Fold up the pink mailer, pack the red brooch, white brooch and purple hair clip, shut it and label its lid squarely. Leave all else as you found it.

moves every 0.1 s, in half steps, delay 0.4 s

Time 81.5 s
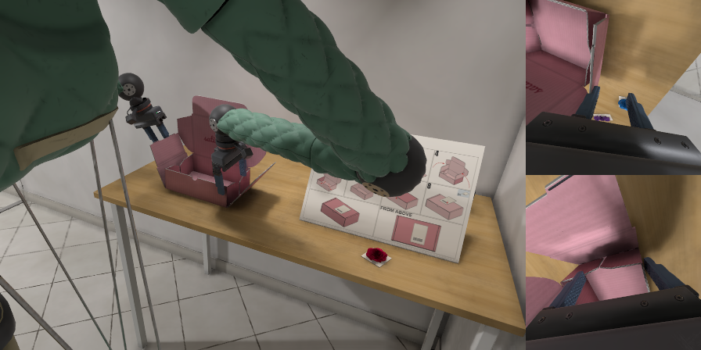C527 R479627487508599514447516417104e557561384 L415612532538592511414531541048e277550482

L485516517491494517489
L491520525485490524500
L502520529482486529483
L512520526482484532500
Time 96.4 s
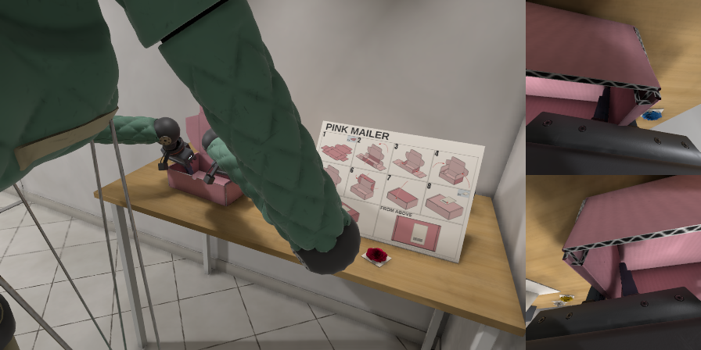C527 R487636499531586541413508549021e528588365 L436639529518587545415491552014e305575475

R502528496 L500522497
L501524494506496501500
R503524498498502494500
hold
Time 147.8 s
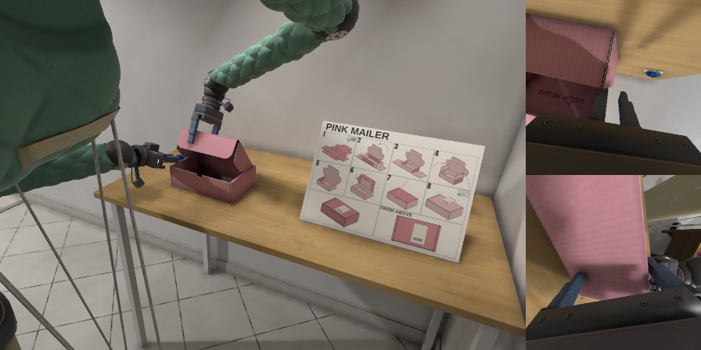C527 R450608518478588459458453422108e537501457 L428621520556538573421500561020e293593407

R499520488521500489500e494484509
R501512492512500493500e497498502
Re499506498
R502502496
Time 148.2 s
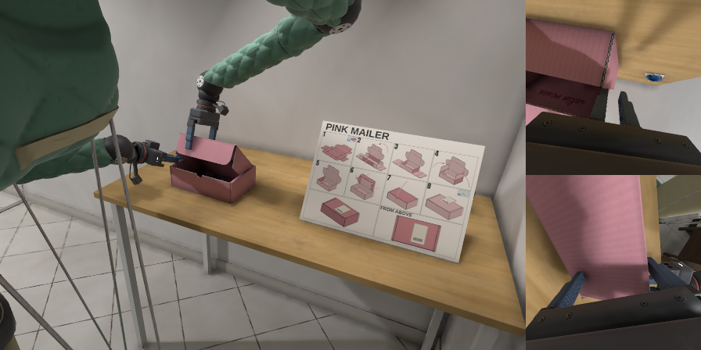C527 R449611516485595473454469417108e539497457 L427621519557542570422501563020e290591412

hold
hold
R504510495509500495500
R502520493521498489500
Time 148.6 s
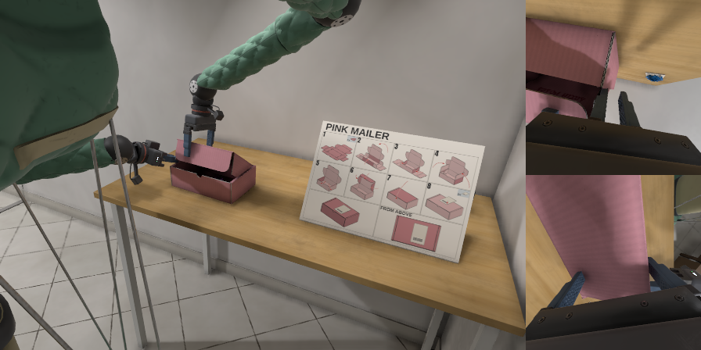C527 R448614515490598483453480414108e538494458 L427621520558542570422501563020e290591412

R502526493526498485500e485486514
R501524492526498485500
R498518491515500491500
R500512490 L500516497
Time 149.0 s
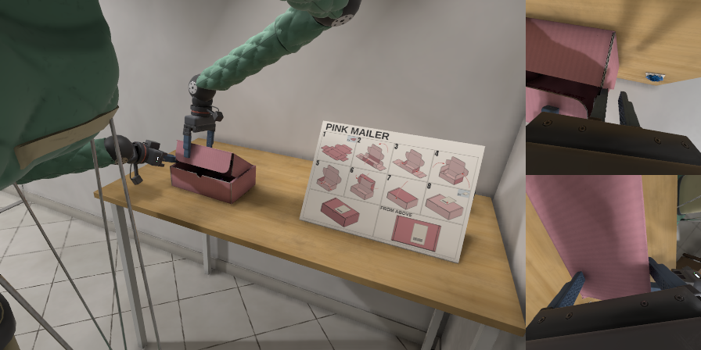C527 R448615515492599487453485413108e538494458 L428621519557542570422501563020e290591412

R497510482498500501500 L499498498499498506500
R492510473494500502500 L494476502499496506500
R487514467 L495470504498496504500
R486516465
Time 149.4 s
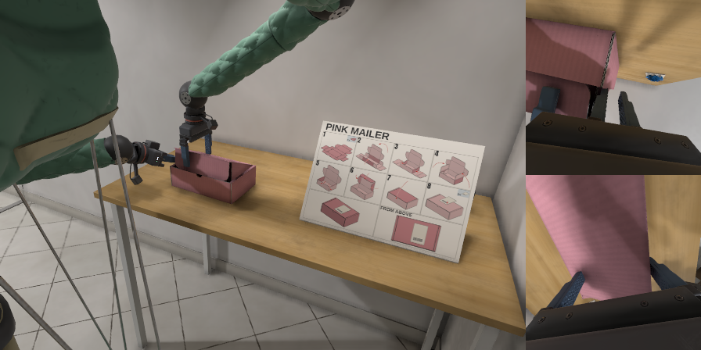C527 R448619514501600502453503412109e536491460 L427621519558542570422501563020e290591412

R486522465
R487522467e494522499
R491524475e494522499 L502496496
R495522484e496522498
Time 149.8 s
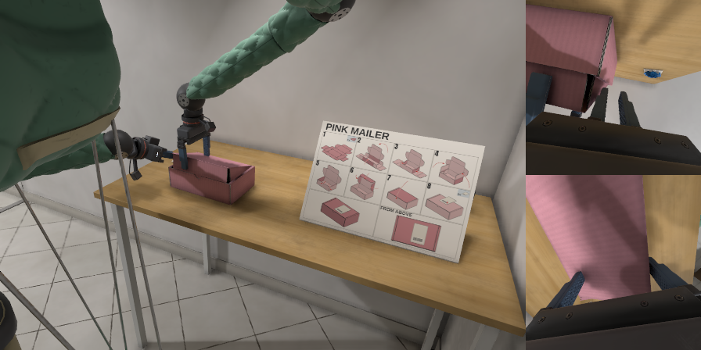C527 R446620511502600502454503411109e536492460 L427618520555544571421501561020e290591413

R499518488e498522497
Re496520498
R500502490
R498482491
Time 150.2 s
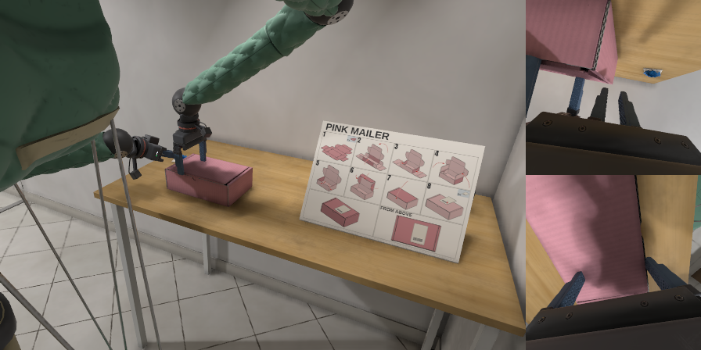C527 R444623507501600502454502411108e535493461 L426617520555544571421500561020e289591414

R500478493
hold
hold
hold
